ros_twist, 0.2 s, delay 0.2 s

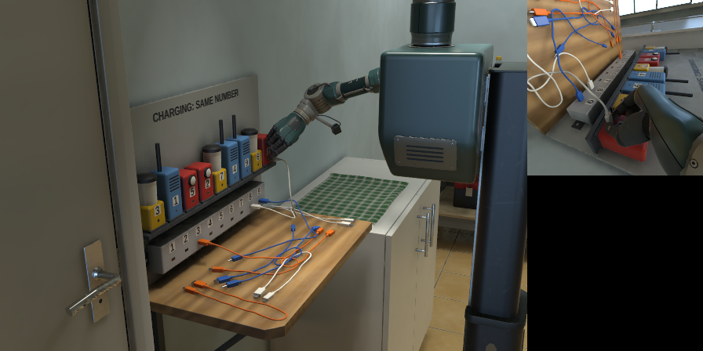R 575 -433 184, 68 4 -73, -13 99 -6, 0, tips 19 38 123, 16 59 125, 6 45 62, -10 43 56, -22 42 51. Base. Camera -147 1043 625, 43 -85 -29, -89 -45 -3

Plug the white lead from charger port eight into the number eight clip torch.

twist: {linear: {x: -0.037, y: 0.007, z: -0.008}, angular: {x: 0.00, y: 0.00, z: 0.00}}
gripper: {position: 0.000}
thumb: {thumb_x: 0.013, thumb_y: -0.040, thumb_z: 0.030}
index: {index_x: -0.009, index_y: 0.035, index_z: 0.033}
middle: {middle_x: 0.000, middle_y: 0.000, middle_z: 0.000}
ring: {ring_x: 0.000, ring_y: 0.000, ring_z: 0.000}
little: {little_x: 0.000, little_y: 0.000, little_z: 0.000}
cmd_vel: {linear: {x: 0.000, y: 0.000}, angular: {z: 0.00}}
